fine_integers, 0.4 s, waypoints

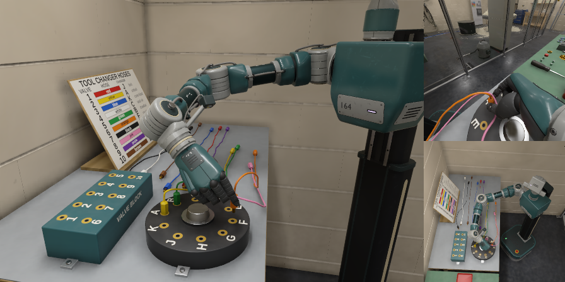R 514 48 97, -57 10 -82, 18 98 0, 4, tips 16 33 125, 16 58 126, 7 46 62, -10 43 56, -22 42 50. Base. Camera 808 504 404, -45 -83 -32, -88 47 1
51383,4762,9667,-2232,-25188,-694,371,1596,3322,12488,1565,5816,12617,681,4570,6208,-990,4323,5553,-2176,4154,5025,0,0,0

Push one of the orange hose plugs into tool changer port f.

51462,4725,8638,-2262,-25225,-643,0,1607,4911,11972,1838,4197,12016,679,4573,6195,-1003,4341,5541,-2139,4155,5007,-7,2,3
